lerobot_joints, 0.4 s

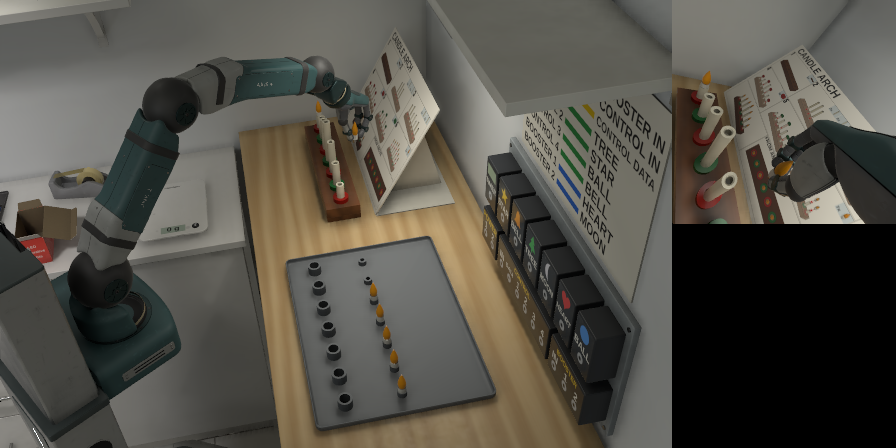R joints -2 35 76 33 0, 741 36 160, -1 0 -100, 100 3 -1, 10, tips 15 34 124, 24 60 126, 6 59 125. Torso joints 568. Base. Camera -260 -1078 1131, 49 59 -64, 73 -68 -7
{"j1.pos": -1.7, "j2.pos": 34.8, "j3.pos": 75.7, "j4.pos": 33.0, "j5.pos": -0.2, "grip.pos": 10, "thumb_x.pos": 15.1, "thumb_y.pos": 34.2, "thumb_z.pos": 124.5, "index_x.pos": 23.9, "index_y.pos": 59.5, "index_z.pos": 126.0, "middle_x.pos": 6.4, "middle_y.pos": 58.6, "middle_z.pos": 125.4, "t1.pos": 567.6, "forward.pos": 0.0, "left.pos": 0.0, "turn_left.pos": 0.0}

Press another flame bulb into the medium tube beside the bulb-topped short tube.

{"j1.pos": -9.0, "j2.pos": 44.1, "j3.pos": 58.2, "j4.pos": 40.4, "j5.pos": 0.2, "grip.pos": 8, "thumb_x.pos": 15.2, "thumb_y.pos": 35.8, "thumb_z.pos": 124.4, "index_x.pos": 23.7, "index_y.pos": 58.2, "index_z.pos": 125.6, "middle_x.pos": 6.4, "middle_y.pos": 58.1, "middle_z.pos": 125.3, "t1.pos": 567.6, "forward.pos": -0.1, "left.pos": -0.1, "turn_left.pos": 0.0}
